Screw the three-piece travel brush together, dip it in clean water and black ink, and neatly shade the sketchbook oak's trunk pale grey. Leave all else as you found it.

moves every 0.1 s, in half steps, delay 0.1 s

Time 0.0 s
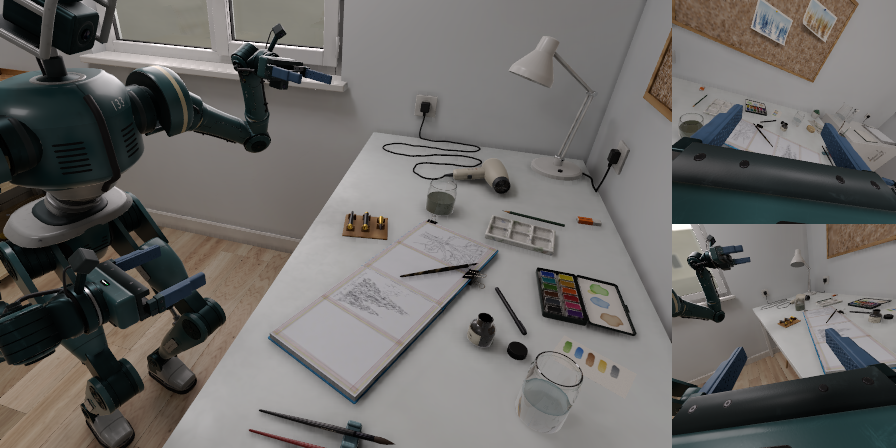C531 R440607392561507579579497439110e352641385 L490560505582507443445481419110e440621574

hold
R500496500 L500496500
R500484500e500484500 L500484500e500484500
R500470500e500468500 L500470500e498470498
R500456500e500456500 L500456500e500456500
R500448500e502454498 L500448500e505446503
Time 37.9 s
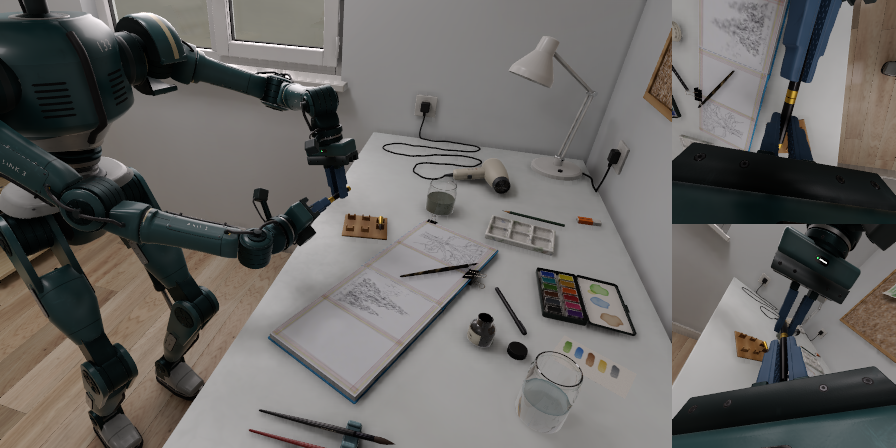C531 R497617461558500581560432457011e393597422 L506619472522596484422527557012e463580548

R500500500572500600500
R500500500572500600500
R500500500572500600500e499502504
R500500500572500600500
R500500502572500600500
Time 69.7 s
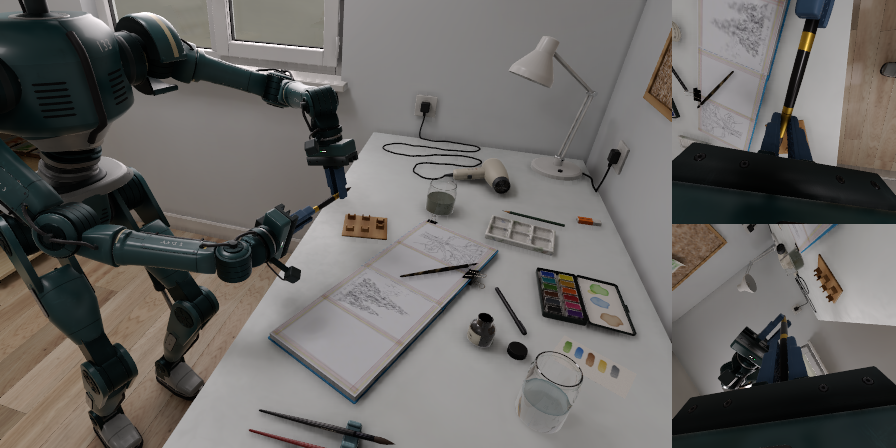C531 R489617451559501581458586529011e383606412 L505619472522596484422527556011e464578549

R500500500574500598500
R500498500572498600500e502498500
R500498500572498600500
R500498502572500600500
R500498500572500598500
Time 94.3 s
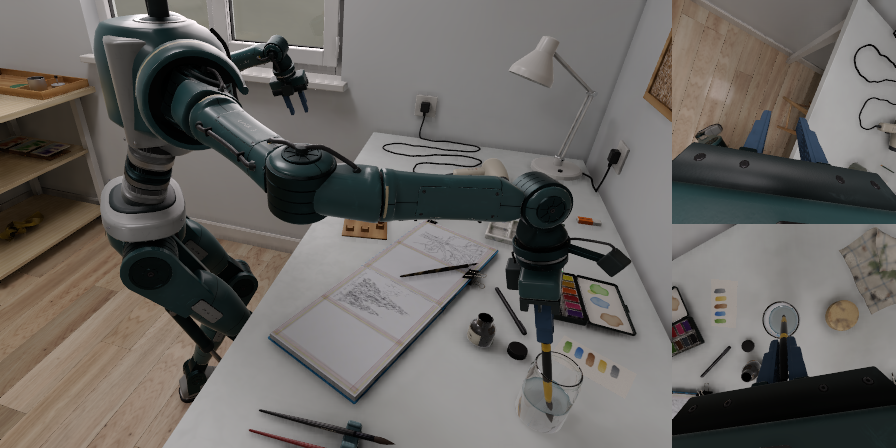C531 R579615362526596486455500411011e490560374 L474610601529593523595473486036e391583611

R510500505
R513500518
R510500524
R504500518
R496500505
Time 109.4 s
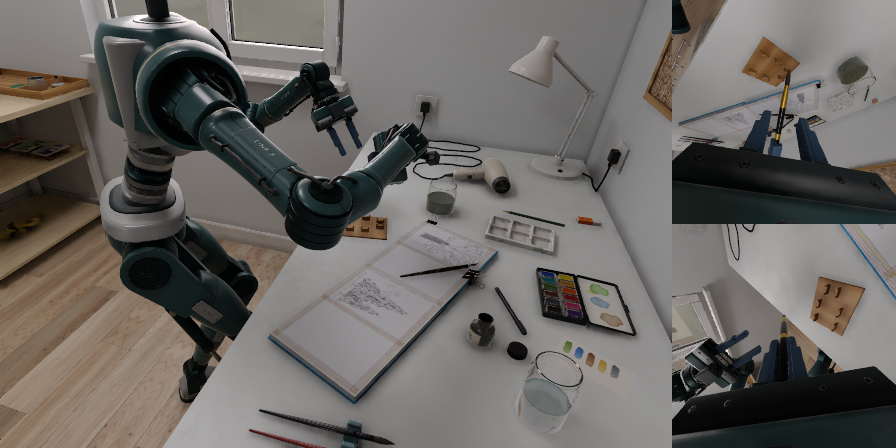C531 R527608488483562577519578441011e495577383 L515607511547577456587470540036e441609570

L514502470490498499500
L507500484
L503500493497500499500
hold
hold
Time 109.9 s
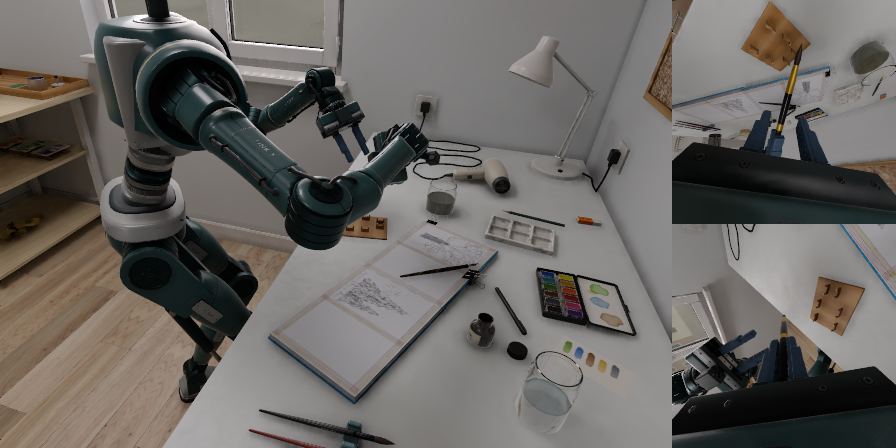C531 R527608488483562577519578441011e495577383 L518607505548573452586472542036e441610567

hold
hold
L506508494
L513518487
L522530479
L527536476499502498500
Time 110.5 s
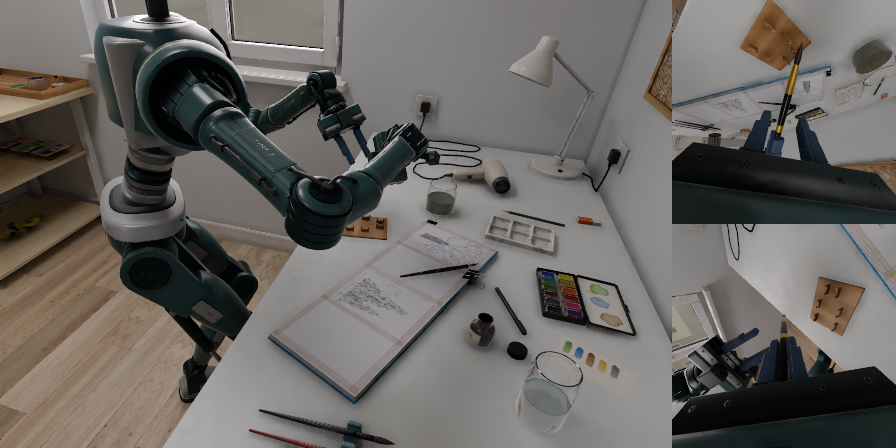C531 R527608488483562577519578441011e495577383 L520610503548573452586472542036e442610565

L526536477
L522530482
L515520486
L506512491
L502504496
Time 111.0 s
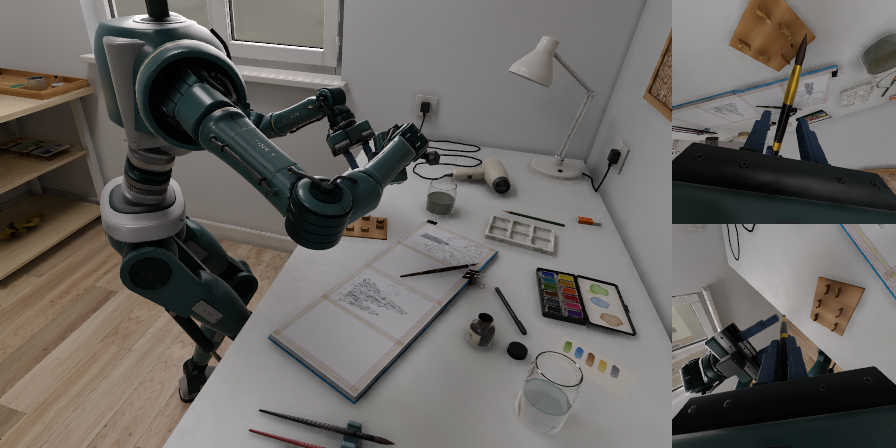C531 R527608488483562577519578441011e495577383 L526617498548573451586472542036e443611561

hold
hold
hold
L500500500500500500464
hold
hold
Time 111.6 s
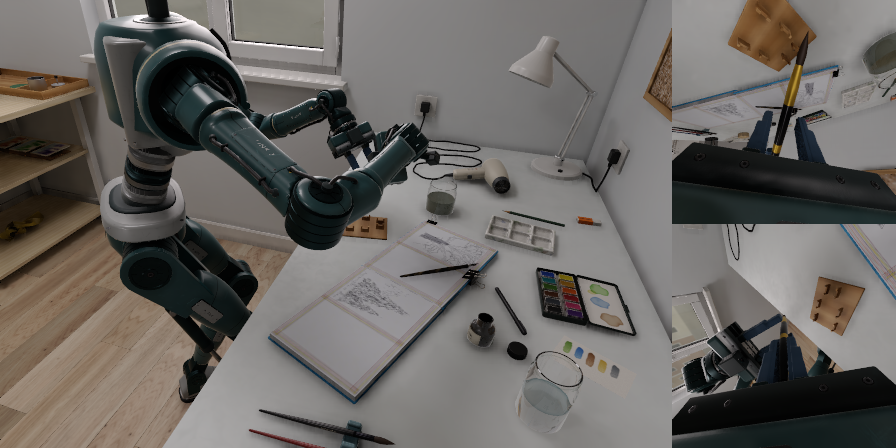C531 R527608488483562577519578441011e495577383 L526618498548573451586471542023e443611561

hold
hold
hold
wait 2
R500500500500500500523
hold
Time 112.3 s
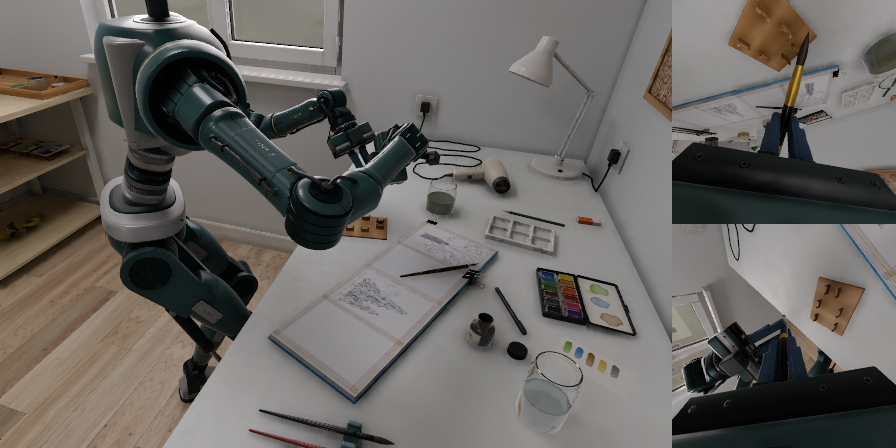C531 R527608488483562577519578441011e495577383 L526618498548573451586471542012e443611561

hold
hold
hold
hold
R501496494
R503486482
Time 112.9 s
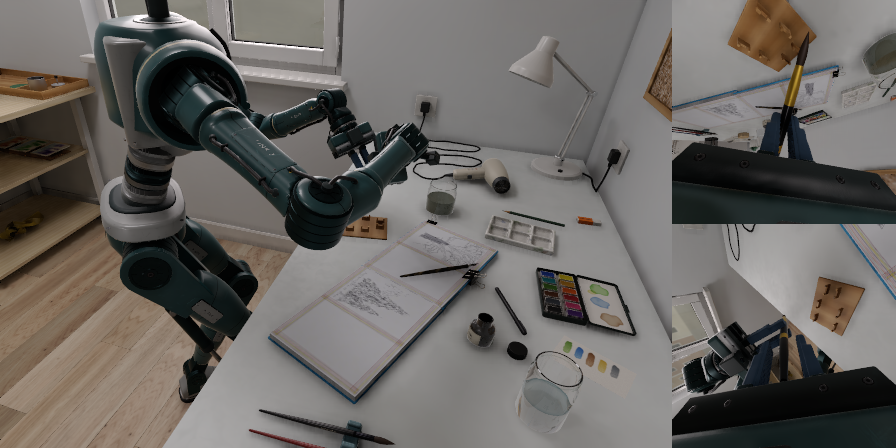C531 R527608488483562577519578441034e495577383 L526618498548573451586471542012e443611561

R508470464
R513454445
R513444438
R512440440 L500504500504500500500
R510438451 L501514502509504499500
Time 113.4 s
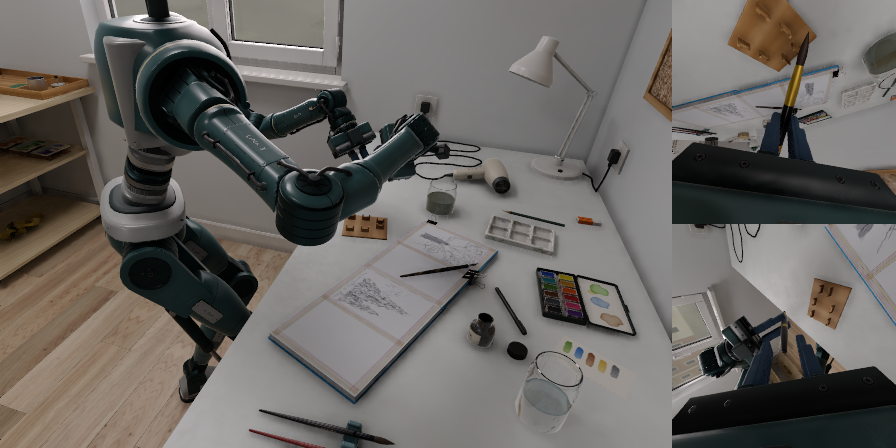C531 R530598476483562577519578441034e491569376 L526618498548573451586471542012e443611561

R507440462 L501526502518506498500
R505450473 L501536502525510499500
R506466482 L500546500533514500500
R504480491 L501552502538516500500
L501552502540518501500
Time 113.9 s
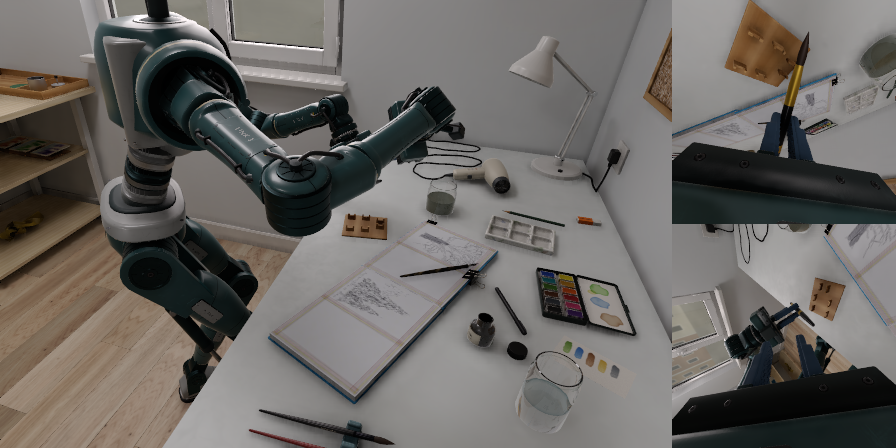C531 R532585468483562577519578441034e489564374 L526627498545582464589463527012e446608560

R499498498 L499552503542518502500
L500550504540520503500
L500550504536518505500
L500550504532516506500e522482486
L498546501524514504500e520480494
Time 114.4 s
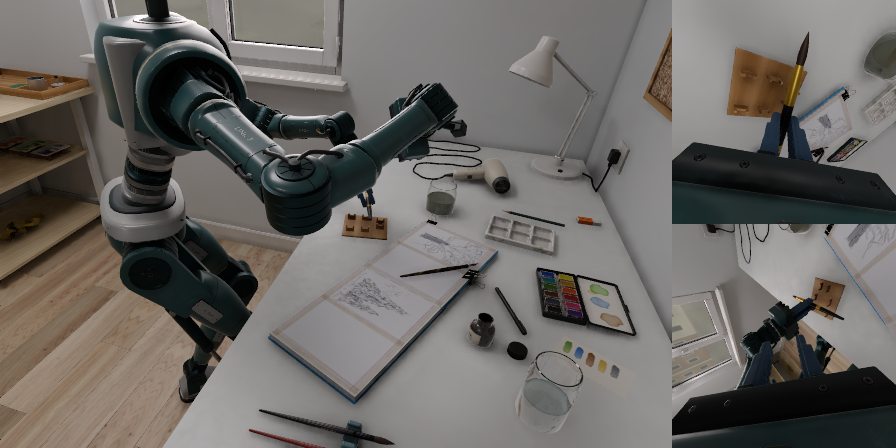C531 R532585468483562577519578441034e489564373 L526641499538592488592462498012e453604556

L499542503517508504500e513484499
L498532501508504502500e507492496
L500520500503502501500
L500510500
hold
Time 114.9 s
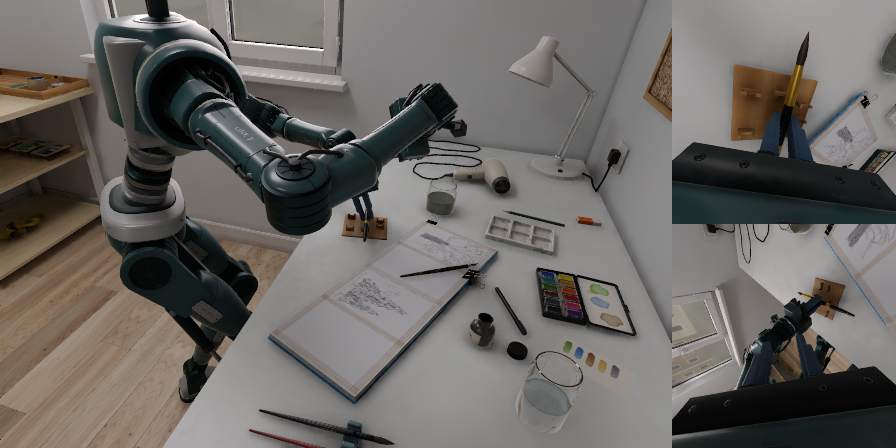C531 R532585468483562577519579441034e489564373 L526649499536593496593464488012e454602556

hold
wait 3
L498502501
L496506500
L496508500
L498510501
